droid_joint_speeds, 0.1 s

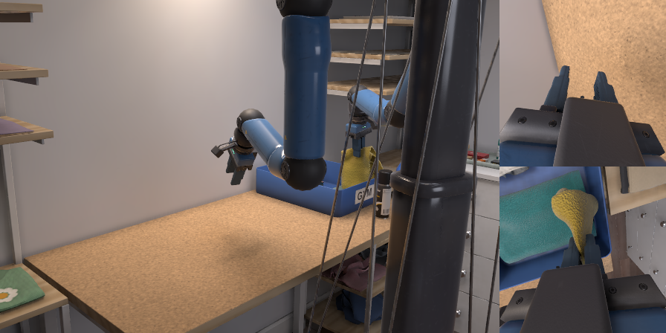R joints 14 30 69 -7 -92 -30, 617 -379 175, 9 -15 -98, 26 -95 17, 11. L joints -4 -10 117 -1 -72 -88, 490 192 184, 56 -1 -83, -83 4 -56, 39. Torso joints 776. Base. Camera -892 813 615, 87 -42 -26, -44 -90 1

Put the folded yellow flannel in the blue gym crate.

[-0.16, -0.14, -0.11, -0.23, 0.32, 0.20, 0.91, -0.01, 0.00, 0.00, -0.01, 0.00, 0.01, 0.59, 0.000, 0.000, 0.000, 0.00]
